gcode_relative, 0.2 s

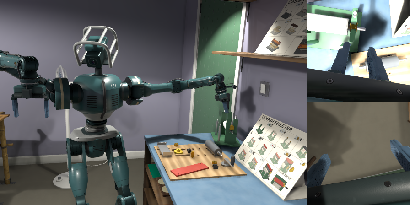R 332 -362 323, 0 -1 -100, 34 94 -1, 110. L 310 739 240, 20 26 -94, 80 -60 0, 32. Base. Camera 1455 -366 630, -87 44 -23, 45 89 4

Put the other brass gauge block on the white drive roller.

T2 G91 G1 X4.7 Y-43.3 Z4.4 A0.1 B-1.8 C-11.8 S35.9
